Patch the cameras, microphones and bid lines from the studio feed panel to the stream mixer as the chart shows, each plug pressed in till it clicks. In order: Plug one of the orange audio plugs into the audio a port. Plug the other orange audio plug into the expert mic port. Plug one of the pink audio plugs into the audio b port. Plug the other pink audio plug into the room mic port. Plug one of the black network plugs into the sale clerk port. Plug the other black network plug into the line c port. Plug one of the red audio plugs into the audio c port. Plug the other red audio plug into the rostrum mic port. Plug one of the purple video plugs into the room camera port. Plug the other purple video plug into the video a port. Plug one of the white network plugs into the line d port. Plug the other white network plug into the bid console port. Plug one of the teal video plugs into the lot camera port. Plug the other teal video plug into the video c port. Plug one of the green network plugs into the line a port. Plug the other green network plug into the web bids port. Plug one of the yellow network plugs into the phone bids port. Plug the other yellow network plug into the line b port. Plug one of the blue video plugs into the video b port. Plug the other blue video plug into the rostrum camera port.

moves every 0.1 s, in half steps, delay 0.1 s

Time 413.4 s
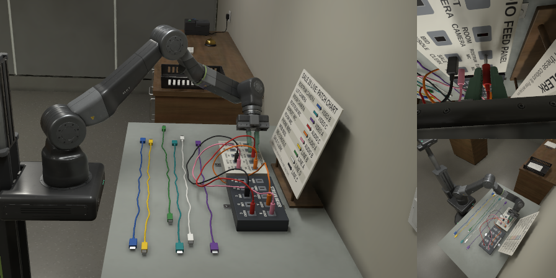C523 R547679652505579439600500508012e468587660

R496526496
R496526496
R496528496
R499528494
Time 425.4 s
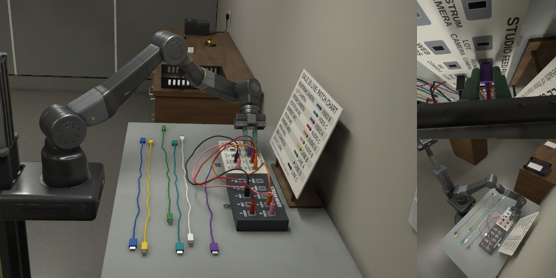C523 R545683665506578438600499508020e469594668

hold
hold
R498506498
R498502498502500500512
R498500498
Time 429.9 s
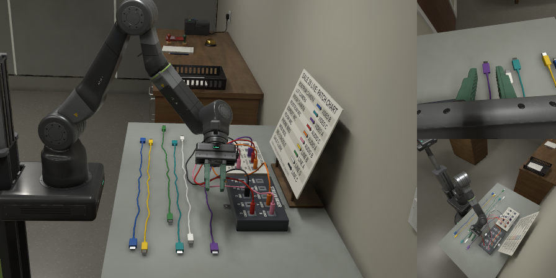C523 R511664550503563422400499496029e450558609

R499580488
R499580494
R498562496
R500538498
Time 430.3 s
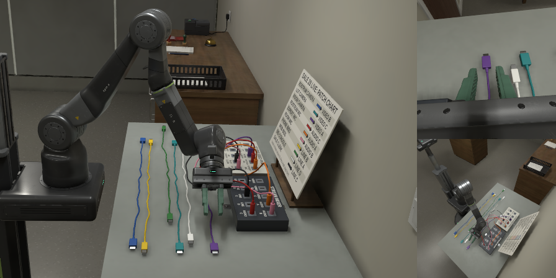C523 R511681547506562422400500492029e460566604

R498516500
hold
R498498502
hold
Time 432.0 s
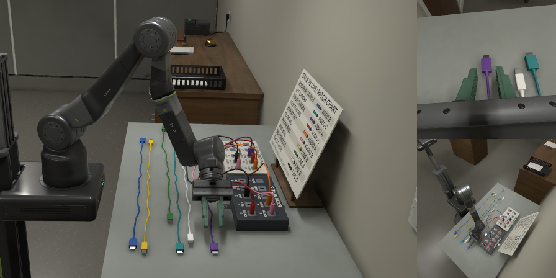C523 R511686541507561421400500490029e464570599

R499500492
R498498498
hold
hold
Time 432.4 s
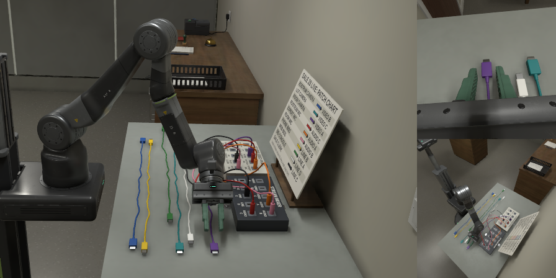C523 R511686539508561421400500490029e464571597

hold
R498500500
R498504498
R498506496
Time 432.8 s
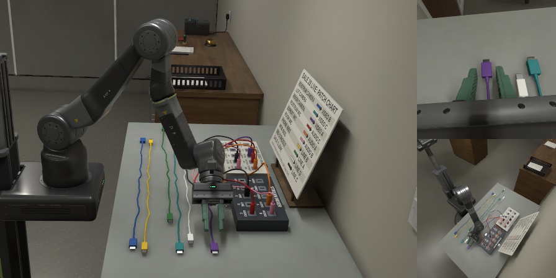C523 R511686539508561421400500490029e464571597

R498508496
R498508496
R498508496
R501506494
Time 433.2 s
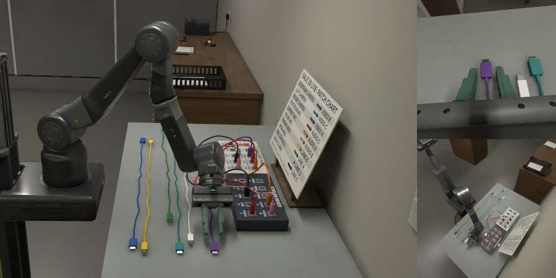C523 R511688537508561421400500490029e466573595

R501508494
R498508496
R498508496
R498508496
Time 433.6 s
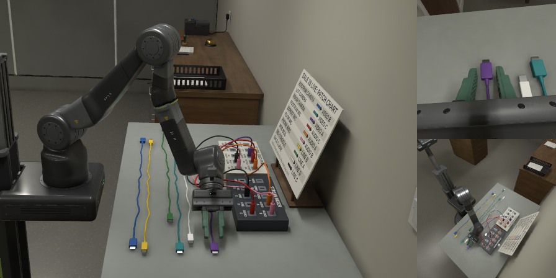C523 R512690536508561421400500490029e467574594

R499508494
R499508494
R498508496
R498508496
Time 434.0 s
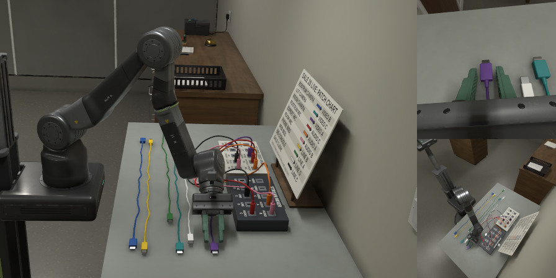C523 R512693534508561421400500490029e468576592

R498508496
R498506496
R498506496
R498504496
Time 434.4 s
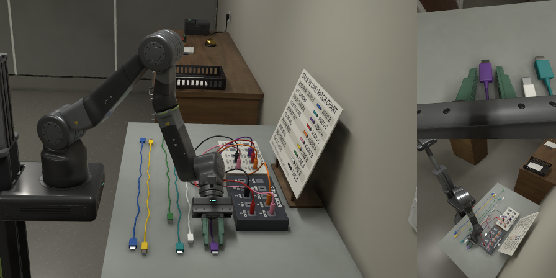C523 R512695533508561421400500490029e469577591

hold
hold
hold
R498498502500500500471
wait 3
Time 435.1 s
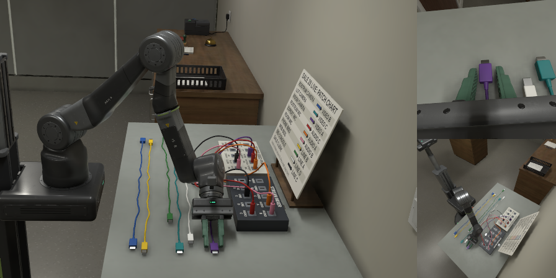C523 R512695533508561421400500490029e469578590

hold
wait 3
R498484500
R500468502
R503446514506500501500
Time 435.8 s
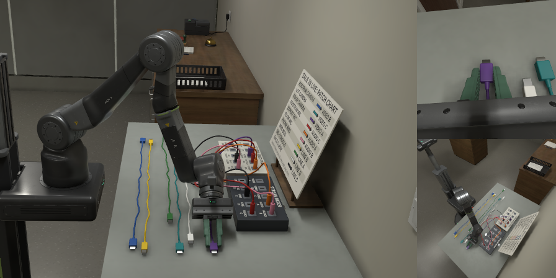C523 R512694533508561421400500490020e469577591

R510430527514500503500
R518414548526502504500
R526412566536502503500
R535420585544500504500
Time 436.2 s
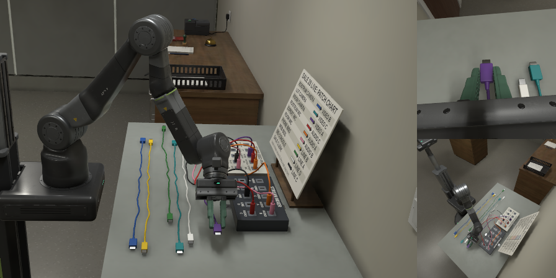C523 R514680538506569428400499491020e460567598

R540432594550500506500
R545450606554502507500
R548466617558502505500
R552480623562500505500
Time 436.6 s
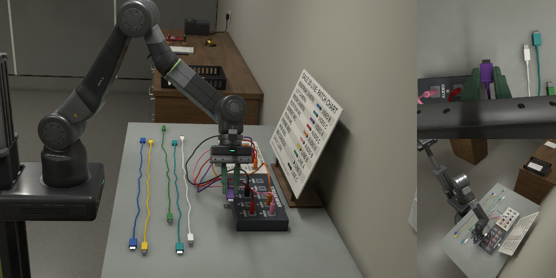C523 R523665558504590457400500491020e451559607

R553486627564500507500
R555490629564500507500
R555488629564500505500
R554486625564500505500
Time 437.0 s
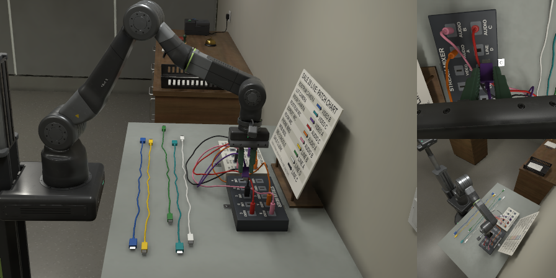C523 R535662585500600500400500491020e456562609

R550488619562502507500
R544502600554502507500
R532520575546502504500
R518544544534502503500
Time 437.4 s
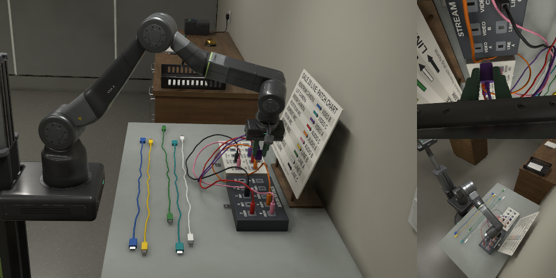C523 R546660610496591542400500491020e466570608

R506562519524502504500
R500570504516500503500
R498564500510500501500
R498548498
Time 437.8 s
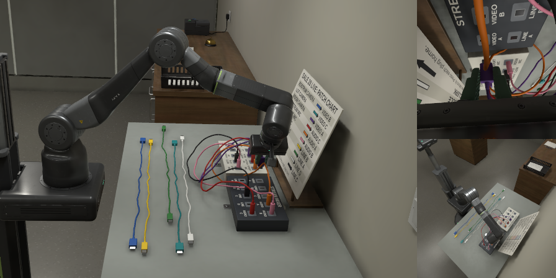C523 R549672616494580559400499491020e474579605

R496530500
R496514500500500500500
hold
hold
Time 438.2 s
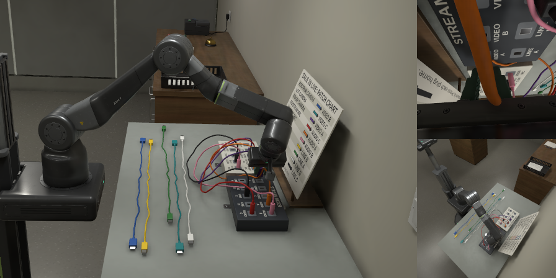C523 R549679616494579561400500491020e476583604

hold
R500502502504500500500
R500504502508502501500
R500508500510502501500
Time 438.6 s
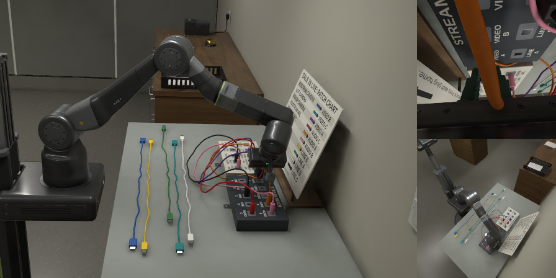C523 R549680616494578562400500491020e477583604

R500510502510500501500
R500512502506500501500
R498514504
R498516504
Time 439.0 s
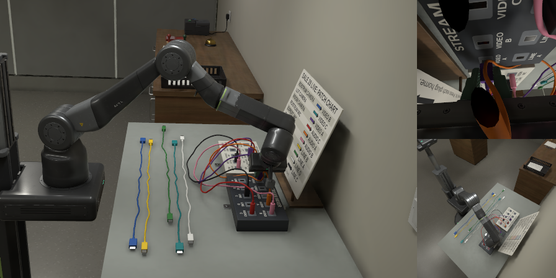C523 R550682616494574567400500492020e478586601

R498518504
R498518504
R497520506
hold
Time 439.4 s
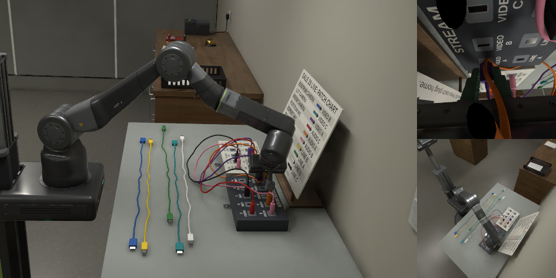C523 R550682616494574568400500491020e479587601

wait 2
R497512506
R497504506
R499494506
R501484508
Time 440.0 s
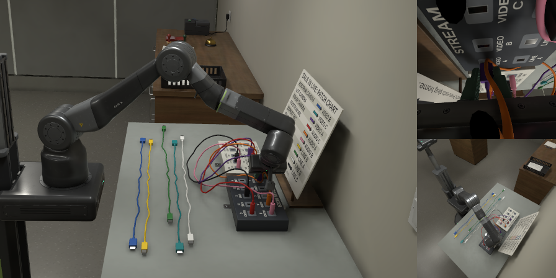C523 R550683616494574567400500492020e479587601

R507482517
R514484525
R517494532
R514500521
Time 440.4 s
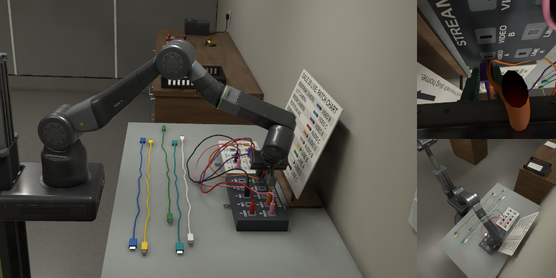C523 R551680618494575566400499492020e479586603

R502496504
R489492489
R482490480
R484492481
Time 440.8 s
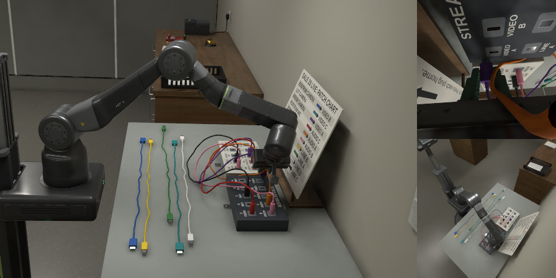C523 R552680620494574567400500492020e479586604

R487494487
R491496491
hold
hold
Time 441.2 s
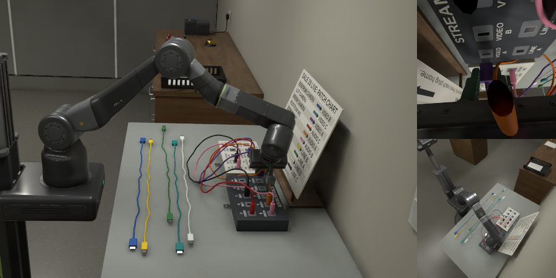C523 R550679616494574567400500492020e477585602

R498498500
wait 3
R498502502
R498506502502500500500
R498510502
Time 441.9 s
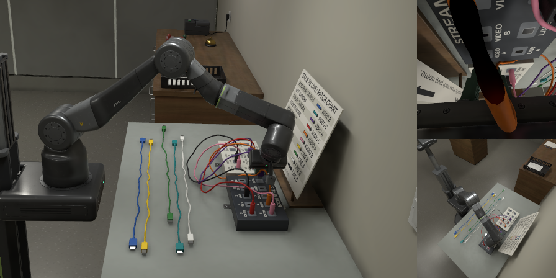C523 R550679616494574567400500492020e477585602

R498512500
R498514502
R498514502
R498516504
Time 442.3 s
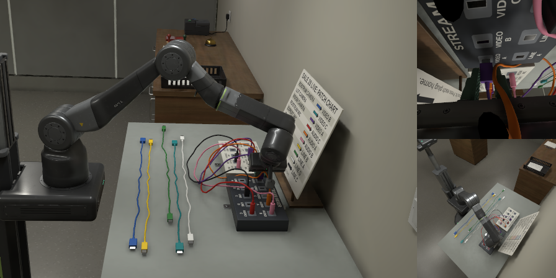C523 R550682616494574567400500492020e478586601

R498518504
R498518504
R497518506
hold
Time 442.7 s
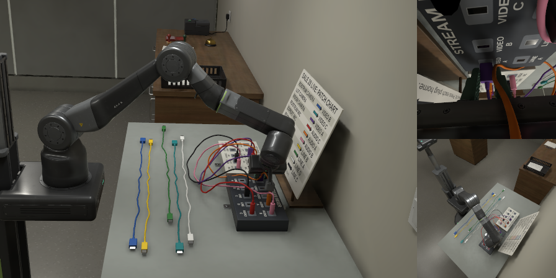C523 R550683616494573568400500492020e479588601

hold
R498508504
R498504504498500500512
R498502504
hold
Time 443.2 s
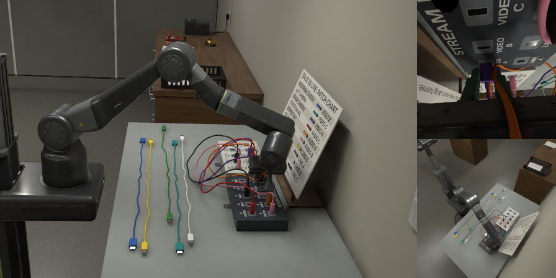C523 R550683616494574568400500492020e479587601

hold
hold
hold
hold
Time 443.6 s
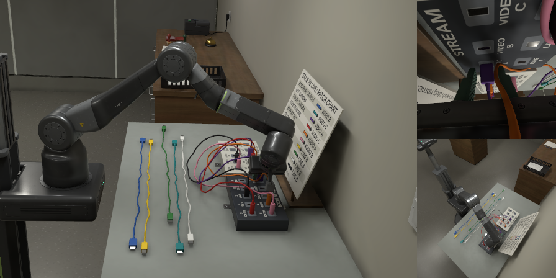C523 R550684616494574567400500492032e479587601

hold
hold
R499488490
R500470478498500500500
R501442466484500499500
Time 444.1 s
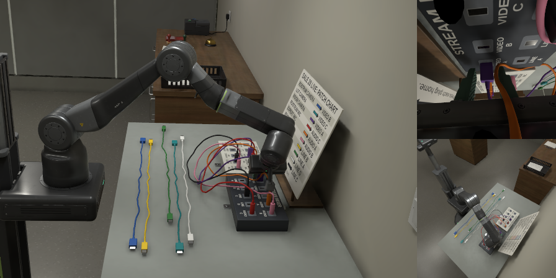C523 R550682615494574567400500492032e479587601

R499420460466500497500
R497402460450500496500
R492398455440500495492
R476412450434500494500
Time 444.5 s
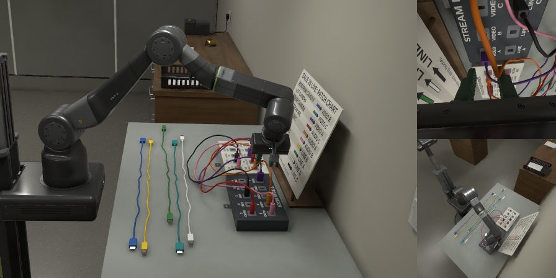C523 R550665606496590544400500492032e471577604

R455436440434500494500
R428468430436500495500
R408492422436500495500
R397504419436500497500
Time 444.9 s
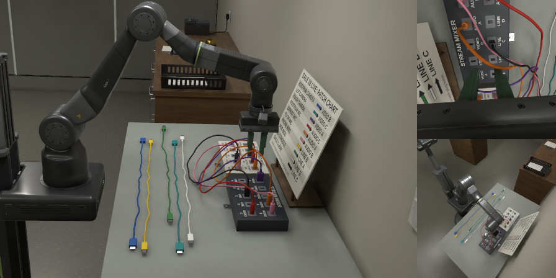C523 R538654592500600499400500492024e456562612

R393506419436498497500
R389508416436498495500
R389508418438500495500
R398512425442500495500
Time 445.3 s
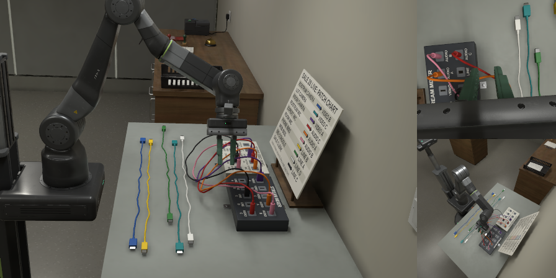C523 R516655574504589454400500492024e441552615

R409520432448500498500
R426534446458500498500
R443546459468498497500
R464562471480498498500
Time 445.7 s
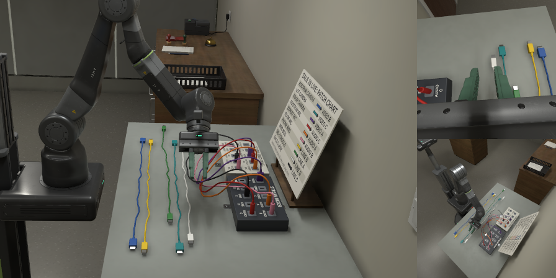C523 R498661560505568427400500492024e437551614

R480574480488500499500
R491582487
R497578492
R496560496
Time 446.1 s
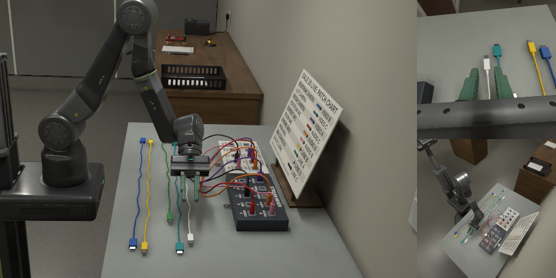C523 R494677556506562421400500492024e450558610

R498538498
R498516500
hold
hold
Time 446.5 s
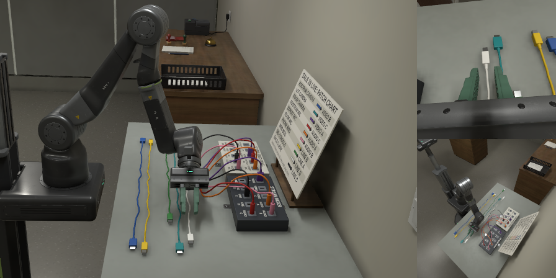C523 R494684556506562422400500492024e458564607

hold
R499502492
R500508482
R503518468
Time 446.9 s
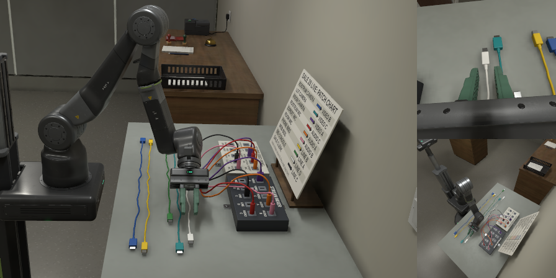C523 R494685555506562422400500492024e458564607

R506524458
R504528456
R503526462
R500524472498498498500
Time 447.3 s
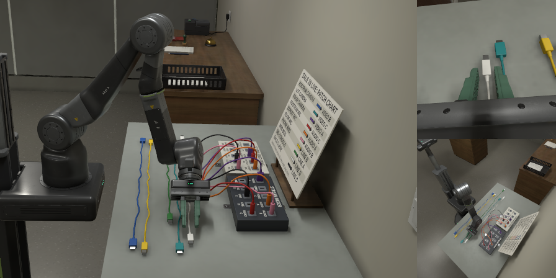C523 R496690546506562422400499492024e462568599

R500522482
R499516490
R499510494
hold
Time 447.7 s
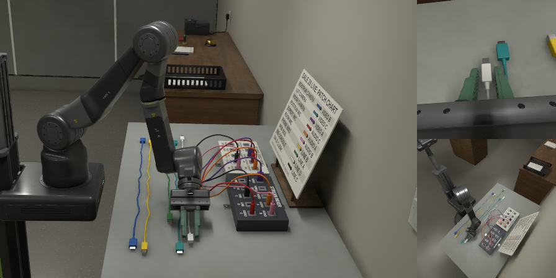C523 R496695542507561421400500491024e465572594

hold
hold
R498498500500500500476
hold
hold
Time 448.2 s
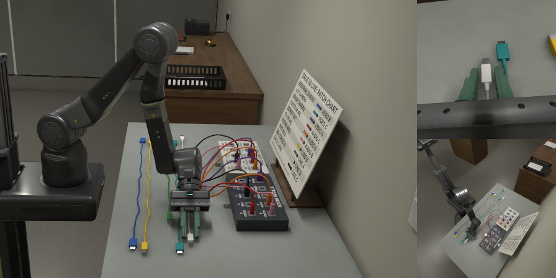C523 R496695542507561421400500491024e465573593

hold
hold
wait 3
R498486502
R500470504502500500500
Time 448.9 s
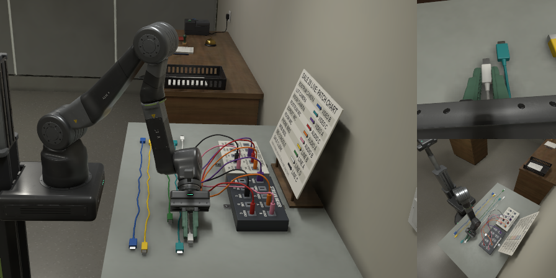C523 R496695541507561421400500491015e465573593

R507452509510500501500
R517440515518500502500
R530440527530502503500
R539446535542502506500
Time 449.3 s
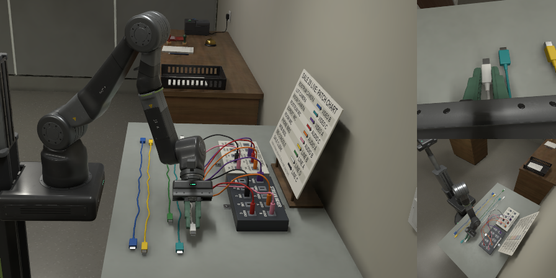C523 R498686543507567426400500491015e457565597

R545448540548500506500
R546450544548500504500
R548450546550500504500
R556448555560500505500
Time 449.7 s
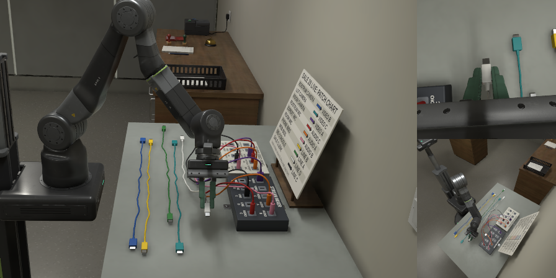C523 R508675551504587451400500492015e448557604

R563446562568500506500
R569450564572500508500
R569460562574500508500
R565472560572500506500
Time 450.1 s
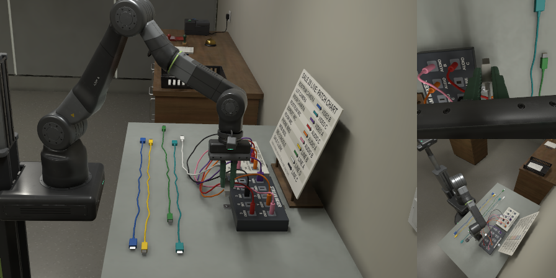C523 R522663563500600496400500492015e449558601

R560482553568500506500
R549500542558500505500
R536522529548500504500
R519546518536502505500
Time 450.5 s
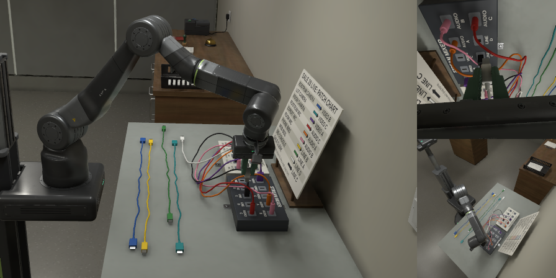C523 R535659575497590543400501491015e462570592

R505562506524502504500
R498566502514502503500
R496560500508500501500
R496546500504500500500
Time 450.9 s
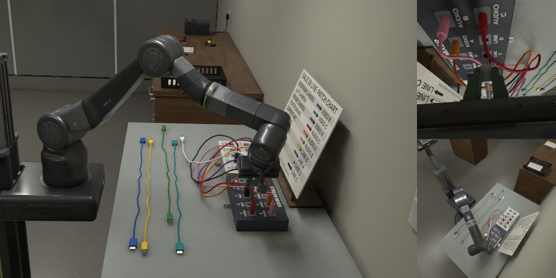C523 R539671577495580560400500491015e470581585

R496530500
hold
R498504502
hold
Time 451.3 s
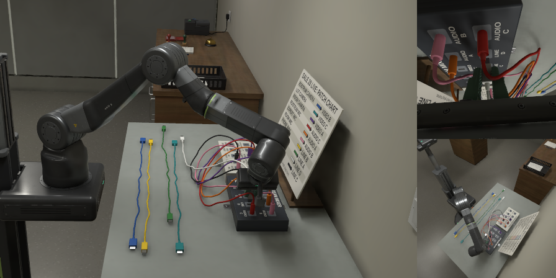C523 R538678577495579561400500491015e472584583

hold
R498502502
R498508504
R498514504
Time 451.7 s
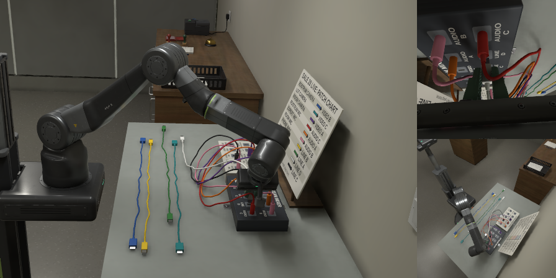C523 R538679577495579561400500491015e472584583

R498516504
R498512502
R498510502
hold
